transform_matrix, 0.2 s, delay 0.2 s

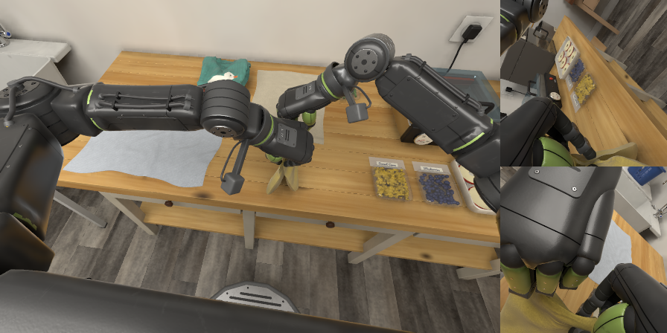R 485 -34 1006, 5 -3 -100, 0 100 -3, 0, tips 15 30 124, 17 47 124, 6 45 63, -10 43 56, -22 41 51. L 402 -32 1009, 34 -3 -94, 0 100 -3, 3, tips 14 -26 124, 18 -44 123, 6 -45 64, -10 -43 57, -22 -42 52. Base. Head 8 56. Camera 106 9 1427, 55 8 -83, 14 -99 0
right matrix: -0.999 0.003 0.050 0.485 0.002 1.000 -0.027 -0.034 -0.050 -0.027 -0.998 1.006; gripper: 0.000; thumb: 0.015 0.030 0.124; index: 0.017 0.047 0.124; middle: 0.006 0.045 0.063; ring: -0.010 0.043 0.056; little: -0.022 0.041 0.051
left matrix: -0.940 -0.003 0.340 0.402 -0.014 0.999 -0.030 -0.032 -0.340 -0.033 -0.940 1.009; gripper: 0.003; thumb: 0.014 -0.026 0.124; index: 0.018 -0.044 0.123; middle: 0.006 -0.045 0.064; ring: -0.010 -0.043 0.057; little: -0.022 -0.042 0.052
base: 0.000 0.000 0.000
head: 0.140 0.977

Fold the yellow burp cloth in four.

right matrix: -0.999 0.004 0.055 0.485 -0.006 0.983 -0.183 -0.034 -0.054 -0.183 -0.982 1.005; thumb: 0.017 0.047 0.119; index: 0.021 0.031 0.117; ring: -0.010 0.042 0.056
left matrix: -0.940 -0.004 0.341 0.403 -0.066 0.983 -0.172 -0.031 -0.335 -0.184 -0.924 1.007; gripper: 0.000; thumb: 0.016 -0.033 0.123; index: 0.019 -0.040 0.121; middle: 0.006 -0.044 0.063; ring: -0.011 -0.042 0.056; little: -0.021 -0.041 0.051
head: 0.139 0.976
